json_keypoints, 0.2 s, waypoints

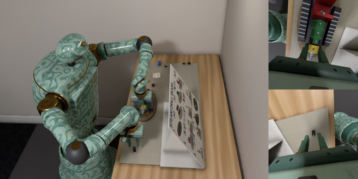R 467 -180 65, 0 -1 -100, -98 -18 0, 29. L 440 89 63, -3 17 -99, 98 17 0, 30. Base. Camera 835 -980 1152, -29 71 -64, 95 30 -10
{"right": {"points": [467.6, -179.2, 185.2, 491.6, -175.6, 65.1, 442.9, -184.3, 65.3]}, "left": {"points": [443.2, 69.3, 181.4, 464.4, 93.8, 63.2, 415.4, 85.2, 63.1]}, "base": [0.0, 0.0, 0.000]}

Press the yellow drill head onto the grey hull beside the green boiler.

{"right": {"points": [467.7, -179.1, 185.3, 492.0, -175.5, 65.2, 442.8, -184.3, 65.4]}, "left": {"points": [443.0, 69.4, 179.8, 469.5, 94.9, 61.6, 409.7, 84.4, 61.5]}, "base": [-0.1, 0.0, 0.000]}
